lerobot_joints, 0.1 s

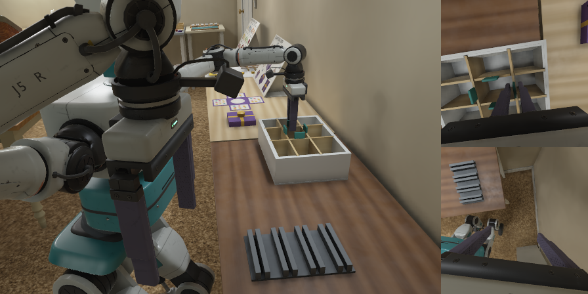R joints -5 113 42 109 126 -112 37, 307 -372 306, 0 0 -100, 0 -100 0, 128. L joints 99 77 -93 93 92 -96 -147, 431 476 98, 0 0 -100, -29 96 0, 22. Torso joints 285. Base. Camera 460 -678 592, -23 86 -45, 97 23 -5
{"right_j1.pos": -5.5, "right_j2.pos": 112.9, "right_j3.pos": 41.7, "right_j4.pos": 109.5, "right_j5.pos": 126.1, "right_j6.pos": -112.2, "right_j7.pos": 36.6, "right_grip.pos": 100, "left_j1.pos": 99.3, "left_j2.pos": 76.8, "left_j3.pos": -92.9, "left_j4.pos": 92.7, "left_j5.pos": 92.4, "left_j6.pos": -96.2, "left_j7.pos": -147.3, "left_grip.pos": 17, "t1.pos": 285.4, "forward.pos": 0.0, "left.pos": 0.0, "turn_left.pos": 0.0}

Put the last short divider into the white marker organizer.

{"right_j1.pos": -5.5, "right_j2.pos": 112.9, "right_j3.pos": 41.7, "right_j4.pos": 109.5, "right_j5.pos": 126.1, "right_j6.pos": -112.2, "right_j7.pos": 36.6, "right_grip.pos": 100, "left_j1.pos": 99.8, "left_j2.pos": 76.7, "left_j3.pos": -92.5, "left_j4.pos": 92.6, "left_j5.pos": 92.6, "left_j6.pos": -97.0, "left_j7.pos": -147.2, "left_grip.pos": 27, "t1.pos": 285.4, "forward.pos": 0.0, "left.pos": 0.0, "turn_left.pos": 0.0}
